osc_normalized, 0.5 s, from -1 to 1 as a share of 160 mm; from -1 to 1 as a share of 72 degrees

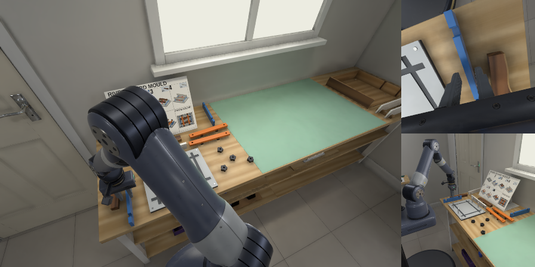R 440 246 843, -1 0 -100, 7 100 0, 26. Base. Camera 15 120 1524, 64 -30 -71, -42 -91 0

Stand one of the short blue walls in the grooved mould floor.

[0.009, 0.000, -0.212, 0.003, -0.001, 0.000, 0.53, 0.000, 0.000, 0.000]
